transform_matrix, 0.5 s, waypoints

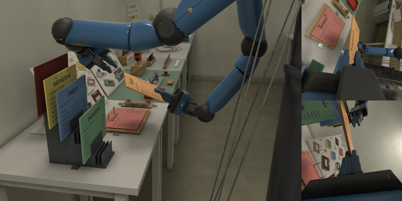R 359 -195 160, 90 7 43, -43 -5 90, 4. L 524 -113 284, -52 -59 -62, -76 -1 65, 16. Base. Camera 415 933 533, -3 -94 -34, -100 3 0
right matrix: -0.087 -0.429 0.899 0.359 0.996 -0.055 0.070 -0.195 0.019 0.902 0.432 0.160; gripper: 0.004
left matrix: 0.394 -0.759 -0.519 0.524 -0.807 -0.015 -0.591 -0.113 0.441 0.651 -0.618 0.284; gripper: 0.016
base: 0.000 0.000 0.000

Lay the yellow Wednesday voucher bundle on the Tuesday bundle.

right matrix: 0.119 -0.081 0.990 0.390 0.993 -0.015 -0.121 -0.242 0.024 0.997 0.079 0.102; gripper: 0.000
left matrix: -0.040 -0.978 -0.206 0.634 -0.830 0.147 -0.537 -0.002 0.556 0.150 -0.818 0.340
